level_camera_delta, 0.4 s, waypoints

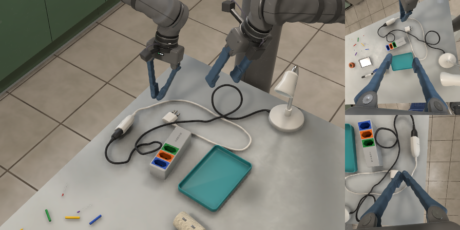R -25 1178 1174, -13 96 -26, -90 0 44, 0. L 141 977 1037, -33 94 7, 83 26 49, 62. Camera 1269, 1 73 68, 100 -1 0

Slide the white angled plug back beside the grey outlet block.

R500516499 L500500500
